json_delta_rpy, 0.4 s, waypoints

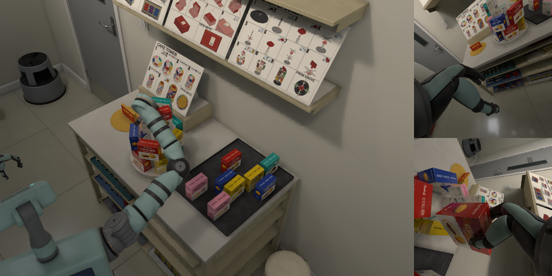R 546 -546 398, 0 -55 -83, 100 -2 1, 41, tips 13 12 104, 18 65 105, 3 65 105. L 614 108 255, -14 -12 -98, -65 76 0, 61, tips 12 -3 104, 18 -76 105, 3 -76 105. Base. Camera -643 -211 1417, 65 -31 -69, -43 -90 1

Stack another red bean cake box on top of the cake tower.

{"right": {"position": {"x": -0.7, "y": -0.8, "z": -66.7}, "rotation": {"roll": 0.1, "pitch": 0.0, "yaw": 0.0}, "grip": 0.32, "thumb": {"thumb_x": 0.1, "thumb_y": 14.6, "thumb_z": -1.9}, "index": {"index_x": -0.2, "index_y": -7.7, "index_z": -1.0}, "middle": {"middle_x": 0.1, "middle_y": -6.7, "middle_z": -1.7}}, "left": {"position": {"x": -0.5, "y": -0.3, "z": 0.5}, "rotation": {"roll": 0.0, "pitch": -0.1, "yaw": 0.0}, "thumb": {"thumb_x": 0.1, "thumb_y": 0.8, "thumb_z": -0.2}, "index": {"index_x": 0.0, "index_y": -0.4, "index_z": 0.0}, "middle": {"middle_x": 0.1, "middle_y": -0.4, "middle_z": 0.0}}}
